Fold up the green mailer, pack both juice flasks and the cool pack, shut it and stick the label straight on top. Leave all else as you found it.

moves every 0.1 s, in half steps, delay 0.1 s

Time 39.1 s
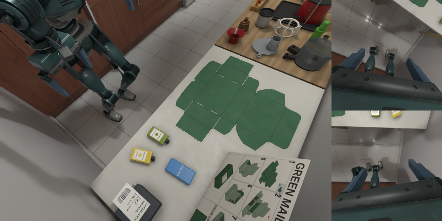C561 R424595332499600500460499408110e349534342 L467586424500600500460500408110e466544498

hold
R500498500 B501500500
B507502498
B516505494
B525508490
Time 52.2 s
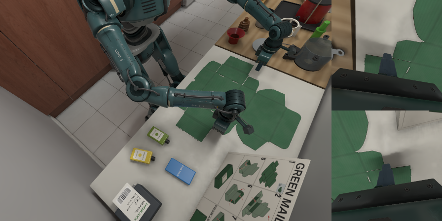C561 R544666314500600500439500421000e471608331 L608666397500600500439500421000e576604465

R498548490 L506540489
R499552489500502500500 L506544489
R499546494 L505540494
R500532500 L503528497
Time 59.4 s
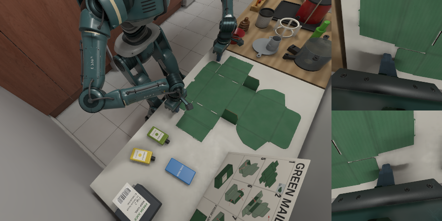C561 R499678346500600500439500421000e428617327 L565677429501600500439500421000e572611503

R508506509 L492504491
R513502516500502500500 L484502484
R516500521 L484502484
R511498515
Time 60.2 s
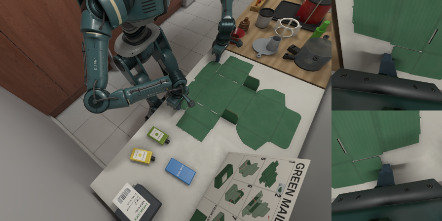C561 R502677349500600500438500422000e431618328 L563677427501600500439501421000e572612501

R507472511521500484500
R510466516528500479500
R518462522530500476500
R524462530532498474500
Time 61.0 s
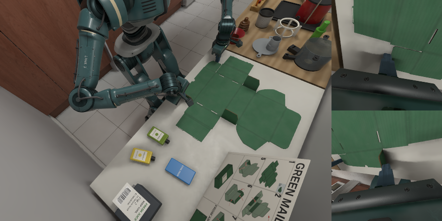C561 R510664359528589536445545430000e420614327 L563677427501600500439501421000e572612501

R545528555495500503500
R539548548490500509500
R531552538487500510500
R521546525488500508500
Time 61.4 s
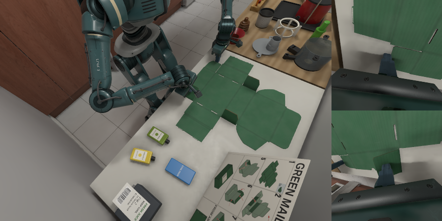C561 R518669370526591533444542429000e433623331 L563677427501600500439501421000e572612501

R511532515
R503518505
R502510501 L495502493
L492500491
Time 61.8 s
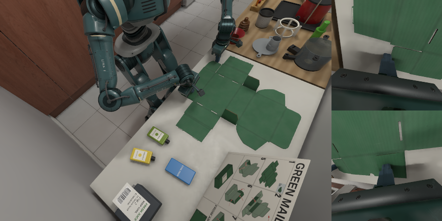C561 R521676374522593528442536427000e438627335 L563677427501600500439501421000e572612500

L492496491
L492492491497500503500
L493482489492500506500
L492476488484500513500
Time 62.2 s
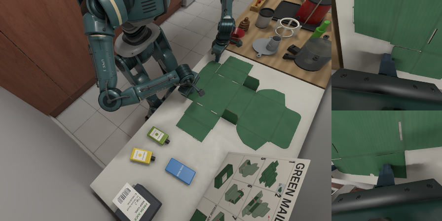C561 R521676373522593528442536426000e438627335 L563676427501600500439501420000e572612500

L489470485476500519500
L485466480471500523500
L480464473470502524500
L474462465467502524500
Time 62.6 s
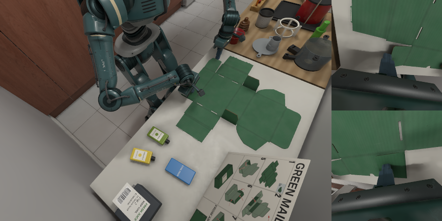C561 R521676373522594528442535426000e438627335 L562669425488598484441480422000e571609507

L466466453467500524500e496492517
L462472448471500523500
R500508503 L461482444481500513500
L458500441
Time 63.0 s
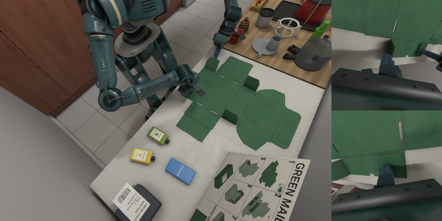C561 R521676373522593528442536426000e438627335 L555663417474590466445457429000e571607511

L459526446505500497500
L464550452512500492500
L471554463513500490500
L478546474510500490500
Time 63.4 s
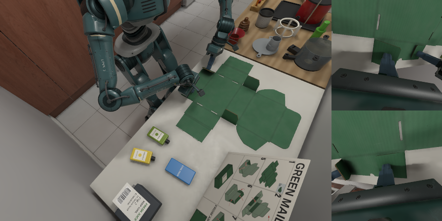C561 R521676373522593528442536426000e438627335 L546669404476592468444460427000e570615497

L489532485
R499504502 L497516495501500498500
R497490497 L505494504
R491472490499500502500 L511476512503500500500
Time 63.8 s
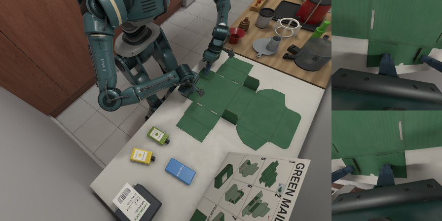C561 R521676373522593528442536426000e438627335 L543674401479594472443465426000e569619491

R479456475491500508500 L522458524509498495500
R469452462483500514500 L530450536516500487500
R463464451478500518500 L537462549522500482500
R458478447476500519500 L542478556525500482500
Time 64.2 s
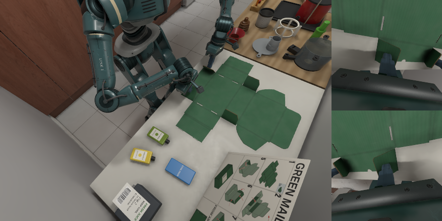C561 R516666367515597519440525424000e438622331 L549665408485597480441475423000e572615492

R461488452479500516500 L537488549521500484500e516472506
R469494462484500513500e494480485 L529494537516500487500
R484500479e498486490 L516498521
R495500493 L506500508504500498500
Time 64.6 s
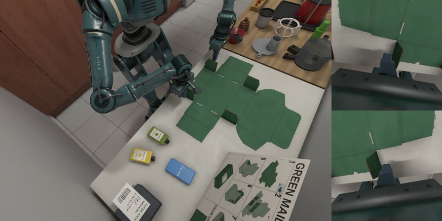C561 R509664358505600506438508422000e437618327 L555663417495600493440492421000e575609494

hold
L500500497
hold
hold
R497482503497486500540 L508482496498512499540
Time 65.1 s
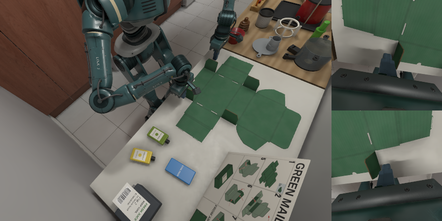C561 R508664357504600506438507422000e437617327 L556663418496600495439494421000e575609493

R493466505496472499540 L515464492497526497540
R494460508496466499540 L521458487497532497540
R500462513497464500540 L524460481497534497540
R512472520497462500540 L526472469496536499540
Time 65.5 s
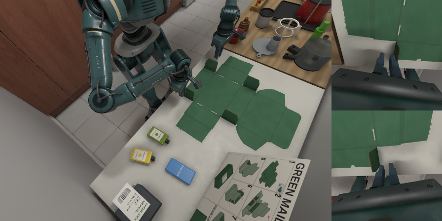C561 R507658359504600504453506412017e438614325 L559657416497600494428493431019e577606493

R521484528497462500540 L524486458497536500540
R528494531496462499540 L525494451497536497540
R533500532494464501540 L527500449497536497540
R536500535496464499540 L526500446497536497540
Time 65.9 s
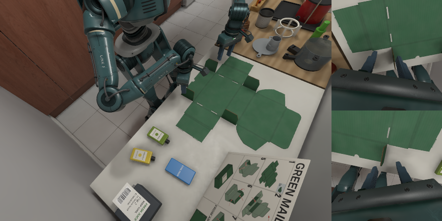C561 R511654363503600503476504403049e447614325 L564652409496600492413492451050e579603485

R537500536497462500540 L526500446497536497536
R535502537497462500539 L525500448495536496500
R535502537496462499500 L525500448495536496500
R534502534496464499500 L525500448497536497500
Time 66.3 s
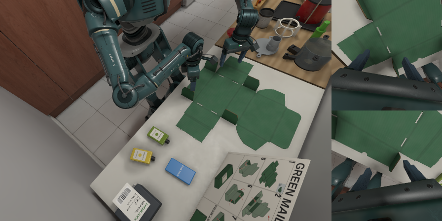C561 R518654371502600501505501400085e459614329 L570652397495600492403493477086e579602475

R534504534496462499500 L526500446496536499500
R528512529496462499500 L527502449496536499500
R522520524497462500500 L524506452495536496500
R514530514498464499500 L517518464495536496500
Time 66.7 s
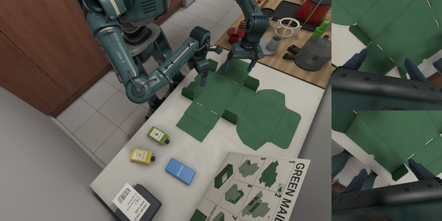C561 R526655379503600499534498406110e469614333 L575653385494599490400494504100e578601464

R508540506497464497500 L512534476497538497500
R503548503496462499500 L509548486497536497500
R502550501497462500500 L505556494495536496500
R500550500497464500500 L503560500495536496500
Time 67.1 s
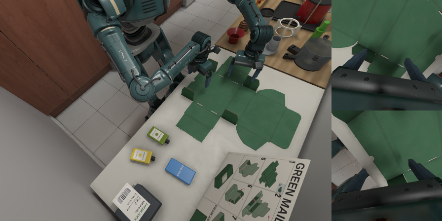C561 R529662381504600497559496419110e470615334 L579658378493599490405497532100e575602458

R498550499496468499500 L503558500497534497500e491514495
R500548500498480499500 L501556498498528499500
R500540500 L501550498498518499500
R500524500500498500500 L500546500498508499500
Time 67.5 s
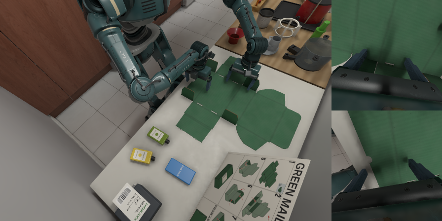C561 R529675381505600496578494438110e469617335 L580672378492599489418500557100e573606457

L500538500
L499536502
hold
hold
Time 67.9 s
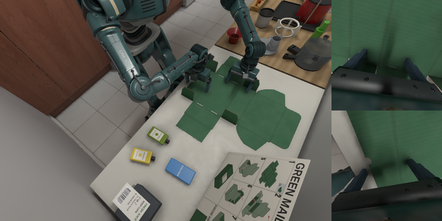C561 R529677381505600496579494439109e469617336 L580676378492599489420500560099e572607456

R515502489 L496536505
R527500480500502500500 L493536505
R528498479 L488536508
R517498488 L485536511
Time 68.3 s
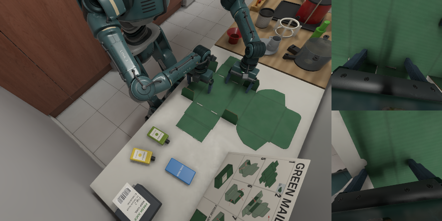C561 R531677380503600497579495439110e470617336 L580676378492599489420501560099e572608456

R519492487
R517488488
R519478490
R521468487
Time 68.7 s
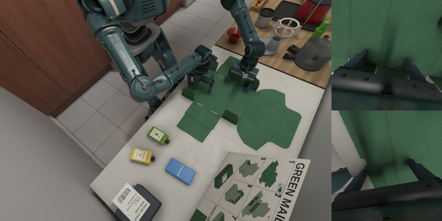C561 R531677379502600497579497439110e471616336 L580676378492599488420501560097e572608457

R527458483
R532452480
R542450475 L487536510
R548452470
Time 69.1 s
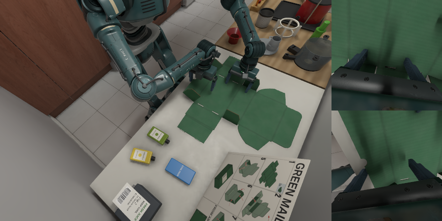C561 R533669377502600497580497440110e472613335 L580676378492599488420501560096e572608457

R555462462e521470494 L488536508
R551472464495506491500 L491536505
R519476490490514481500
R479480522486522473500
